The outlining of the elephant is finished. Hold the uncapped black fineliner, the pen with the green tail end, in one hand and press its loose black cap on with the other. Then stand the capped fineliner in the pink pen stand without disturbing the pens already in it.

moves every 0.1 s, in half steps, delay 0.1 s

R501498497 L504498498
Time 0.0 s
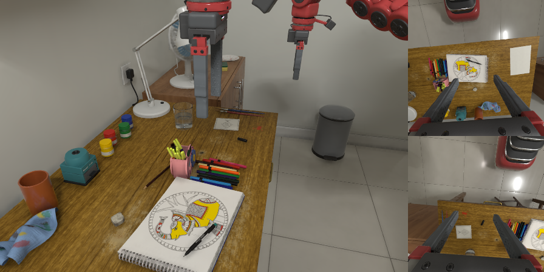C531 R575580492500600500475500403080e606517456 L501550365500600500474500403080e545478340

R490492498501502502500 L503500501499490503500
R470486497502506504500 L504506509495474504500e504514518
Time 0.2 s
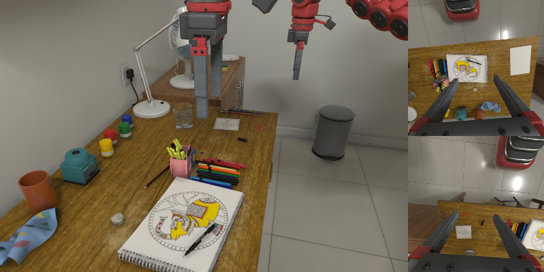C531 R574580492500600500475500403080e606517456 L501549365500600500475500403080e545478340

R445476495503512507500 L506514517493456508500e506520532
R423470492506516508500 L506522526492440511500e510536540
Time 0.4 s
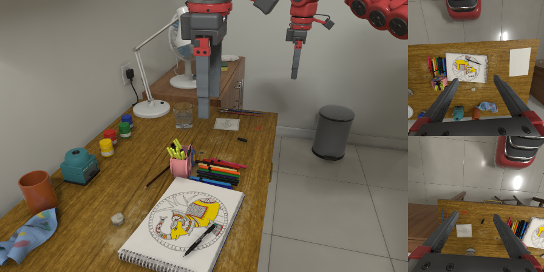C531 R572579492499600500473500404080e605517455 L502550365499600499482499402080e545479341

R404464492507520510500e419462474 L507530534491424513500e514534553
R387460491506524513500e401438463 L510536540491412518500e516532563
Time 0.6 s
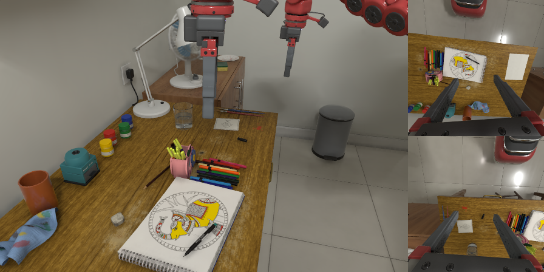C531 R566577492497600502468501405080e601515454 L502552368497600496499496400080e546481344

R379458491507526514500e392414458 L507534543491406522500
R380454490507524514500e404406465 L506532541491406524500
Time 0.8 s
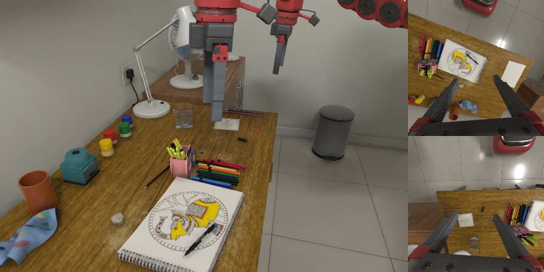C531 R556574492494600503462501408080e594512452 L502555371494599492523493403080e548484348

R388458488508522512500e424422480 L507530539494412525500
R403460490508518512500e446440492 L507526534496424524500
